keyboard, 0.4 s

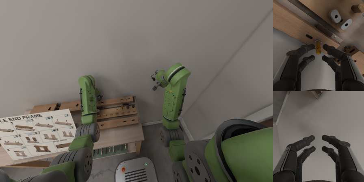R 145 410 461, -6 71 70, -72 -52 46, 18, tips 18 -17 146, 18 17 146, -18 17 147, -18 -17 147. L -350 644 467, -14 98 16, -76 0 -65, 21, tips 19 19 146, 18 -18 147, -18 -18 147, -18 18 146. Base. Camera 1585, 0 75 66, 100 0 0

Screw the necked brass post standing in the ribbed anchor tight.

L> a4 s12 q47 x1
